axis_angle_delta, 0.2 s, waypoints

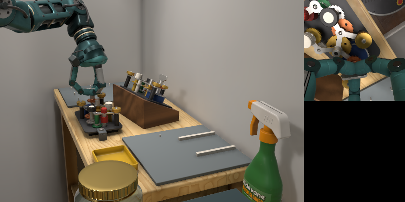R 291 233 77, 0 0 -100, -70 71 0, 1, tips 0 -5 136, 6 3 136, -13 7 136. Base. Camera 458 -701 379, 1 95 -32, 100 -1 1

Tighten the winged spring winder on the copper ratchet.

position: 0.1 0.1 0.1; rotation: 0.05 0.04 -1.00 1.3; gripper: 0.7; thumb: 0.0 1.4 -1.3; index: -2.0 -1.2 -2.1; middle: 2.2 -1.2 -1.9
base: 0.0 0.0 0.0
